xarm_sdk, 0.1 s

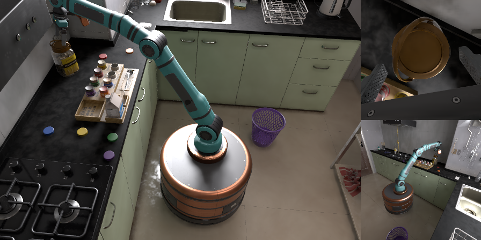R 226 900 1048, -17 19 -97, 75 66 0, 110. Base. Camera -1121 21 1953, 68 9 -73, 15 -99 2
arm.set_servo_cartesian([226.1, 899.6, 1047.8, -179.9, -14.9, 131.3])
arm.set_gripper_position(850)
base.move(0.0, 0.0, 0.0)

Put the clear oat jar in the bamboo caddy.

arm.set_servo_cartesian([218.9, 906.7, 1009.8, -179.9, -14.8, 131.3])
base.move(0.0, 0.1, 0.0)
